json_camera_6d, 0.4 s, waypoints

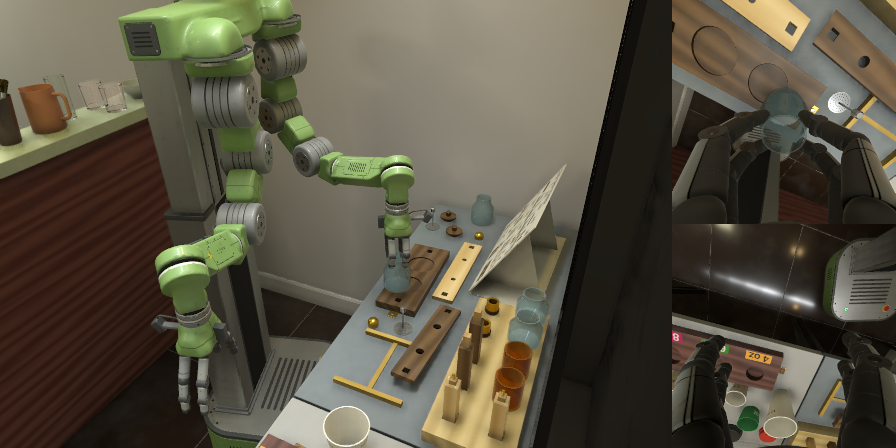R -243 295 964, 6 86 51, 19 -51 84, 126, tips 18 -74 147, 18 74 147, -18 74 147, -18 -74 147. L 165 94 1339, 6 86 50, 3 50 -86, 30, tips 19 22 146, 18 -23 146, -18 -23 146, -18 23 146. Base. Camera 878, -6 -86 -51
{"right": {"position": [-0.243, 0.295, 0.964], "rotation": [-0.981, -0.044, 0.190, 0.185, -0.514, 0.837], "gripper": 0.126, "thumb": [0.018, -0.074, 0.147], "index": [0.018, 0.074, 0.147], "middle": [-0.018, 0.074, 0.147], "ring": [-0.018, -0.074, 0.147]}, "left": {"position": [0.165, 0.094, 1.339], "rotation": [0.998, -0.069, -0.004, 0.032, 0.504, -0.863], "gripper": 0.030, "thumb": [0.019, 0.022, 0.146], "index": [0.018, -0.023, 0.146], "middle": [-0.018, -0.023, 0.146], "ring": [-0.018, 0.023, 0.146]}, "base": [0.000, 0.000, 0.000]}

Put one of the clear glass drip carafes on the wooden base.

{"right": {"position": [-0.243, 0.295, 0.964], "rotation": [-0.981, -0.043, 0.190, 0.185, -0.513, 0.838], "gripper": 0.126, "thumb": [0.018, -0.074, 0.147], "index": [0.018, 0.074, 0.147], "middle": [-0.018, 0.074, 0.147], "ring": [-0.018, -0.074, 0.147]}, "left": {"position": [0.232, 0.032, 1.418], "rotation": [0.997, -0.072, -0.005, 0.032, 0.510, -0.859], "gripper": 0.015, "thumb": [0.018, 0.006, 0.140], "index": [0.018, 0.001, 0.137], "middle": [-0.018, 0.001, 0.137], "ring": [-0.018, -0.001, 0.137]}, "base": [0.000, 0.000, 0.000]}
